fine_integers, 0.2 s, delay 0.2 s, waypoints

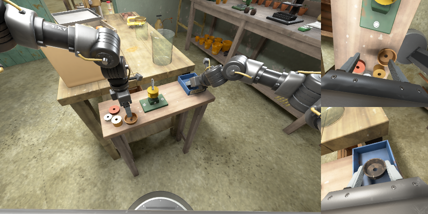R 724 -181 31, 68 24 -70, 34 -94 0, 60. L 514 159 50, 0 0 -100, -91 -41 0, 81. Camera 128 1 500, 66 1 -76, 1 -100 0
72414,-18058,3112,-27339,-4729,-11586,6021,51438,15933,4979,26360,-17040,16,8149

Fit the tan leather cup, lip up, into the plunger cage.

72301,-18050,2719,-27373,-4863,-11388,5042,47854,14104,4979,26360,-17057,29,8149
